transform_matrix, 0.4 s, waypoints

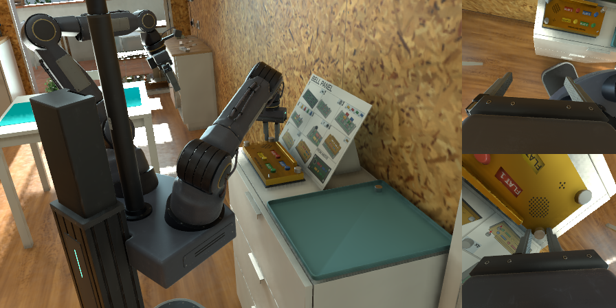R 622 8 862, 0 -1 -100, -29 96 -1, 30. L 336 213 1123, 27 -15 -95, -50 -86 0, 110. Base. Camera -556 -875 1493, 66 62 -43, 66 -75 -7
right matrix: -0.958 -0.286 0.001 0.622 -0.286 0.958 -0.005 0.008 0.001 -0.005 -1.000 0.862; gripper: 0.030
left matrix: 0.822 -0.503 0.266 0.336 -0.479 -0.864 -0.153 0.213 0.307 -0.001 -0.952 1.123; gripper: 0.110
base: 0.000 0.000 0.000

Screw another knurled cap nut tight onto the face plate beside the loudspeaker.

right matrix: -0.915 -0.402 0.002 0.622 -0.402 0.915 -0.005 0.009 0.000 -0.005 -1.000 0.861; gripper: 0.000
left matrix: 0.822 -0.503 0.266 0.336 -0.480 -0.864 -0.152 0.213 0.307 -0.002 -0.952 1.123
